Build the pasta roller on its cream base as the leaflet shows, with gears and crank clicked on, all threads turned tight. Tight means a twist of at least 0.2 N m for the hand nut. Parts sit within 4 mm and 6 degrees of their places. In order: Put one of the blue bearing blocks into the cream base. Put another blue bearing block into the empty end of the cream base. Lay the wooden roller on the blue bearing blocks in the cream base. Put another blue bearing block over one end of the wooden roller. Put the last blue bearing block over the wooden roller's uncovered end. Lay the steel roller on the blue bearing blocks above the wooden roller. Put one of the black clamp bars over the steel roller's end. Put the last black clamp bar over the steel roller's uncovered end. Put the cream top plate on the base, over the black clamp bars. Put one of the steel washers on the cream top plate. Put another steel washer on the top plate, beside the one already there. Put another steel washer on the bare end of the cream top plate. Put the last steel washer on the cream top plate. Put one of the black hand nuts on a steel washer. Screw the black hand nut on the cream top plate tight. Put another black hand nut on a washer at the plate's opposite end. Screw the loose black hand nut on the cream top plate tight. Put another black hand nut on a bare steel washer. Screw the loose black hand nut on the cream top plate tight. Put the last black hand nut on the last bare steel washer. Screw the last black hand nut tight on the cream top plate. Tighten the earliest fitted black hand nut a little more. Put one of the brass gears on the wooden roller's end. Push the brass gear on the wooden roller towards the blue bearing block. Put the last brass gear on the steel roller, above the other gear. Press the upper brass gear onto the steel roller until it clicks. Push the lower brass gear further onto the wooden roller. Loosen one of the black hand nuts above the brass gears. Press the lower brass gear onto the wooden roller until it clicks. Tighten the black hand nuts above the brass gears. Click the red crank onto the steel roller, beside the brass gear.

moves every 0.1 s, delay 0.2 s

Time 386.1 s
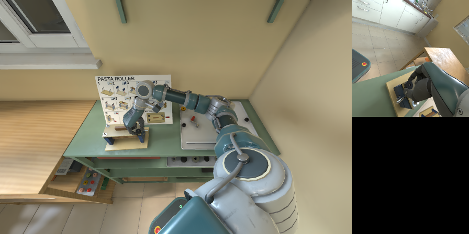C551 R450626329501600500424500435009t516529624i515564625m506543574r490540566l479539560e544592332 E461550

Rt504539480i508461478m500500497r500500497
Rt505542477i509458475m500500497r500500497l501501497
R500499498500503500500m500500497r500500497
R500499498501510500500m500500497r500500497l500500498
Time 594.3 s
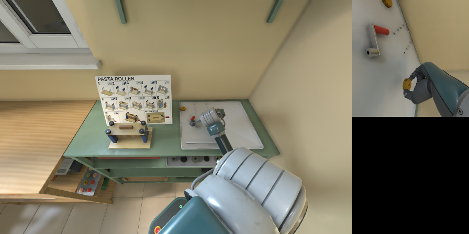C551 R564642354557582495509500600013t515527624i515567625m506544564r490541557l479541552e567632263 E461550

R500486499e504496509
R499495499
R499499498
hold
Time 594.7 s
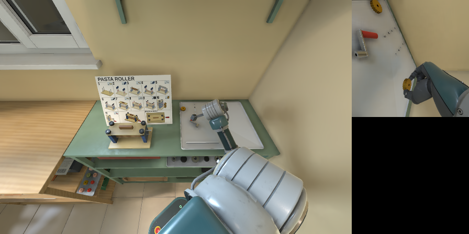C551 R564632354557582495509500600014t515527624i516567625m506545563r490543556l478542551e569631270 E461550

hold
R497501501500500501500
R488504505501498504500e501499504
R475507509501495509500e502498507
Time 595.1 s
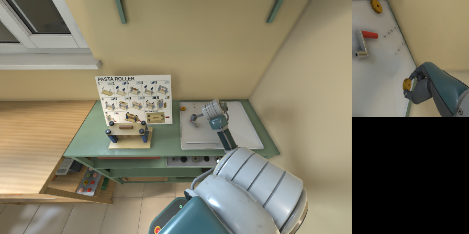C551 R564632354557582494510500600014t515527624i516567625m506545563r490543556l478542551e569631270 E461550

R463511512501493515500e502497510
R451514512501493521500e501497512
R441515509501494527500e501497510
R432515503500495533500e502497506
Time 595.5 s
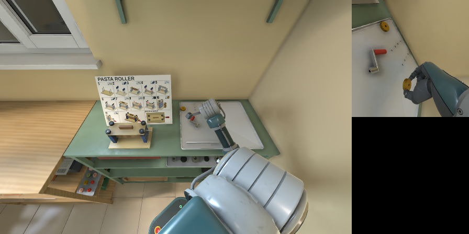C551 R551637359542591499502500600014t515527624i516567625m506545563r490543556l478542551e569630273 E461550

R426514496499497539500e505497499
R424512488499500543500e509498491
R429508481499502542500e511498484
R437504477500502538500e511497480
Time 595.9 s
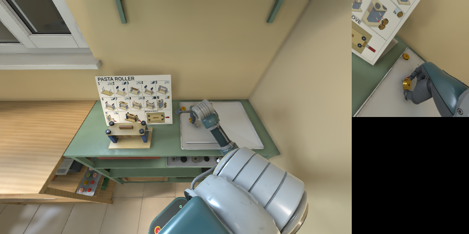C551 R520644360493600500497500600014t515527624i516567625m506545563r490543556l478542551e570629276 E461550

R444501475500502534500t503517496e510497480
R449498473500501530500e507499481
R453496471500501526500e504500483
R458494470500500523500e502501484
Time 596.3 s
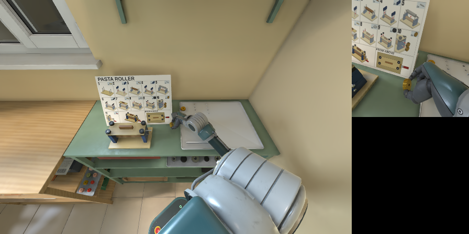C551 R492645351444583500500500600014t515527624i516567625m506545563r490543556l478542551e574628269 E461550

R464492472500499519500e500501486
R472492476500499515500e499501489
R482494483500499509500e499501493
R492497491500500504500e500500497
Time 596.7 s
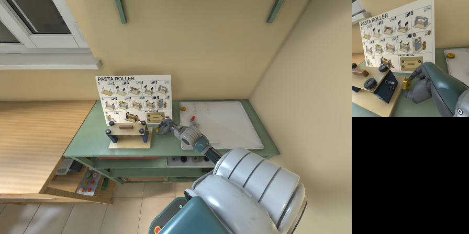C551 R474641339422562500500500600014t516527624i516567625m506545563r490543556l478542551e574629262 E461550

Re501499500
R499500499
R499500499500499500500
hold
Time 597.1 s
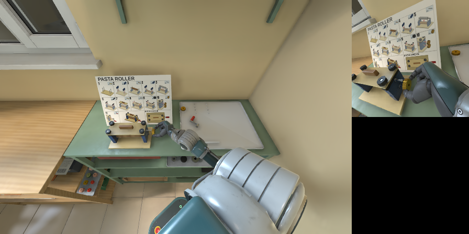C551 R471640336418557500500500600014t516527624i516567625m506545563r490543556l478542551e573629260 E461550

R497502499
R493507499
R491508499
R491507500
